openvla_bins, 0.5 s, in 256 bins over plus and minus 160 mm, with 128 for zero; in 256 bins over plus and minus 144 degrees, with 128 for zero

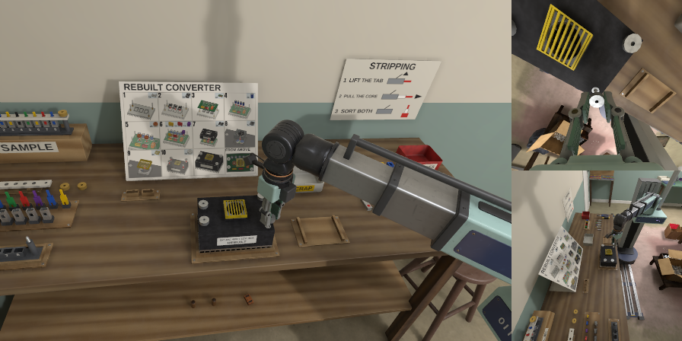R 37 113 848, -9 76 65, 72 -40 57, 23. Base. Camera 753, 9 -76 -64

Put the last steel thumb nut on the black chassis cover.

127 132 131 128 128 128 1 128 128 128
